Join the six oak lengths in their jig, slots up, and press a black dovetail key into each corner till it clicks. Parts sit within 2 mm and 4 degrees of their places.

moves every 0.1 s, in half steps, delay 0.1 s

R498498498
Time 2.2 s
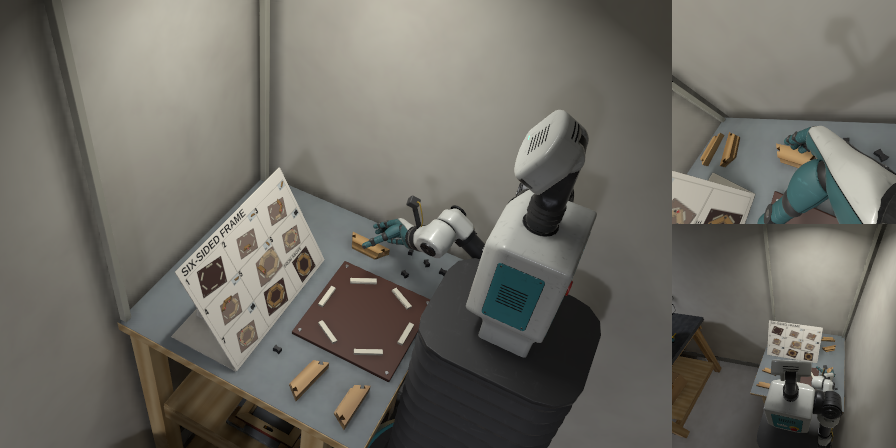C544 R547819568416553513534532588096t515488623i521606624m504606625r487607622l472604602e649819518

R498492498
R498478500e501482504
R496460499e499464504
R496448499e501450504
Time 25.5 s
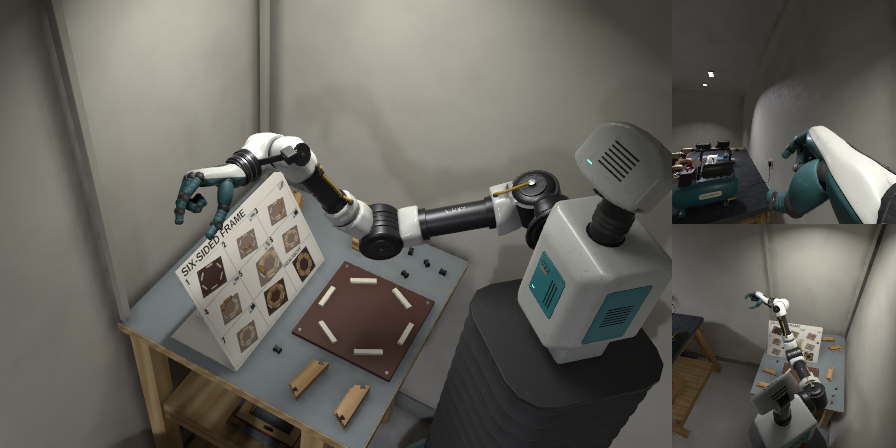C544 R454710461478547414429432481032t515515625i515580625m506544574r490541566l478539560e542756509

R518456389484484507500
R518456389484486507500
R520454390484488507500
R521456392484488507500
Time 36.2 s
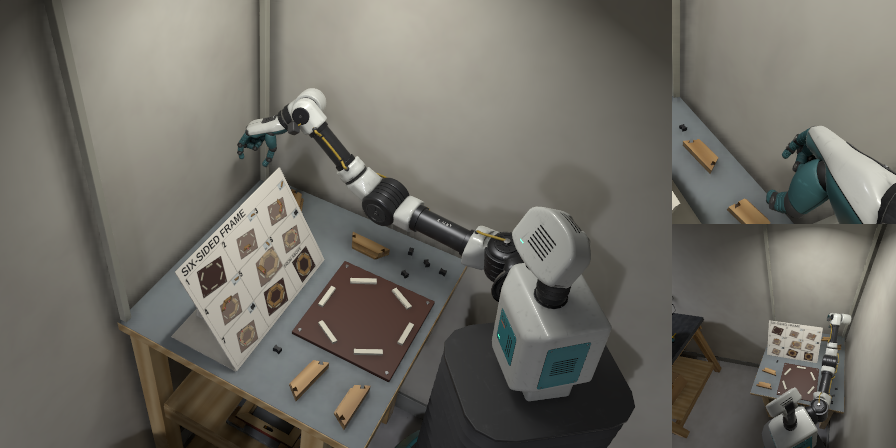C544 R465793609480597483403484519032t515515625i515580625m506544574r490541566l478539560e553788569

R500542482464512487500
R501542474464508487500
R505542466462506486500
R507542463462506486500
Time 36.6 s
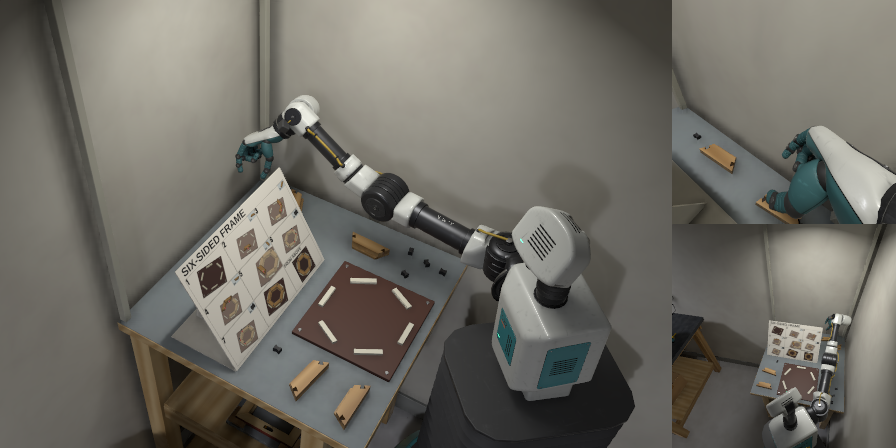C544 R464801605487591461404499529032t515515625i515580625m506544574r490541566l478539560e552783568

R509546463462508486500
R513558468466508485500e500488500
R514568478474510485500e500506502
R513566507500508490500e501526504
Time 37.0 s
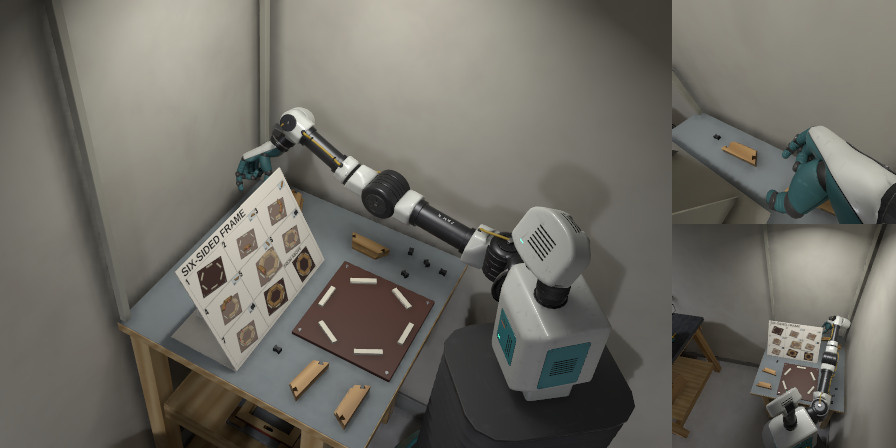C544 R465812599493580441406516532032t515515625i515580625m506544574r490541566l478539560e552780568

R511558535523506496500e507556507
R511542549538502502500
R509532547542500504500
R508528542542498506500
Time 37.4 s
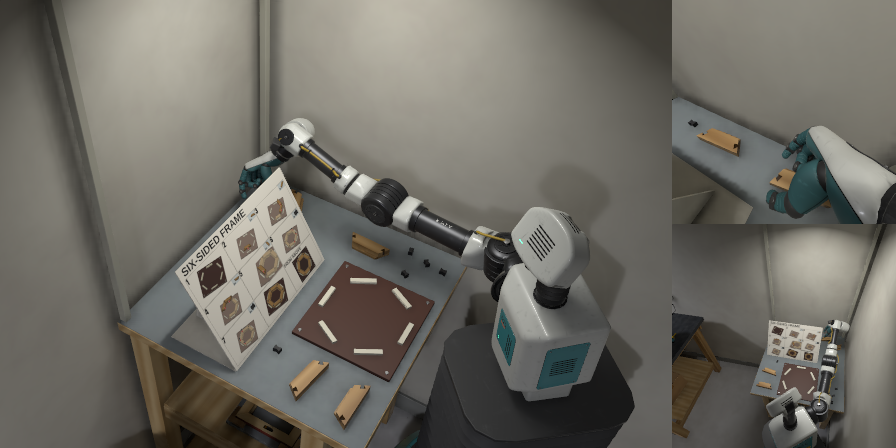C544 R466823606494588453408513537032t515515625i515580625m506544574r490541566l478539560e552788569

R506532540542498506500
R506536530532498504500
R507536518520498502500
R507524505510498502500
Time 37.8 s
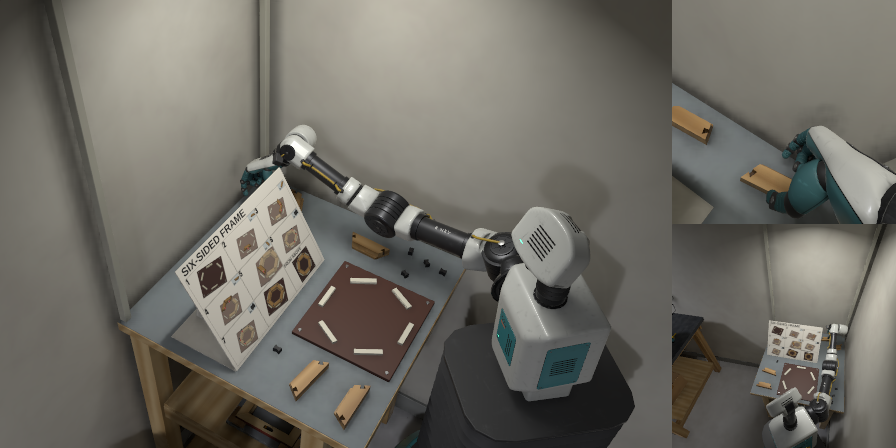C544 R467830615491596475407501537032t515515625i515580625m506544574r490541566l478539560e556800570

hold
hold
hold
hold
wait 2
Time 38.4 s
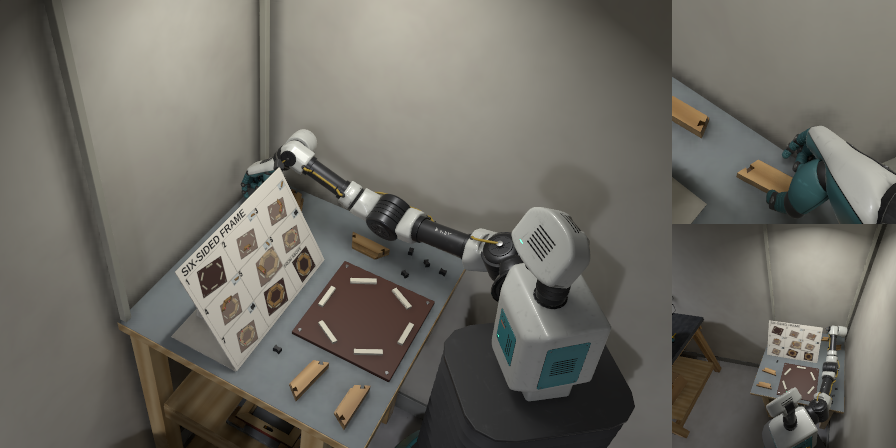C544 R467833615491597478407500537032t515515625i515580625m506544574r490541566l478539560e557803571

R504494499
hold
hold
hold
R509508494
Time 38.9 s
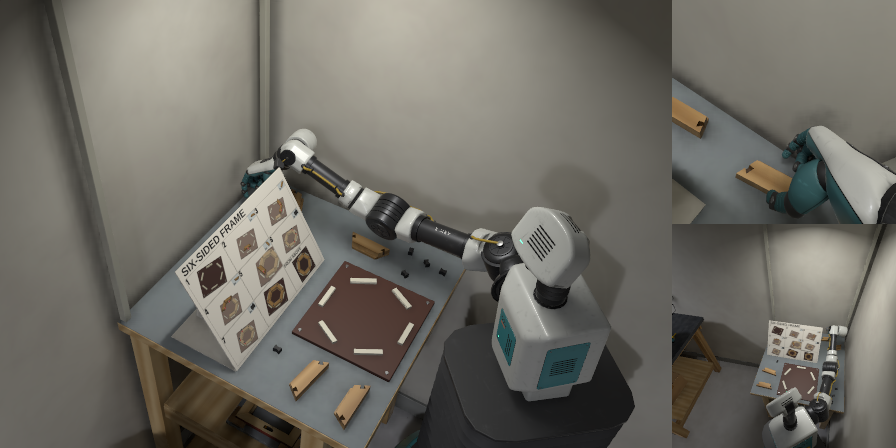C544 R467833616491597477407500537032t515515625i515580625m506544574r490541566l478539560e557803571

R512520492500502500500
R511528494
R507526495
R505520497500500500500
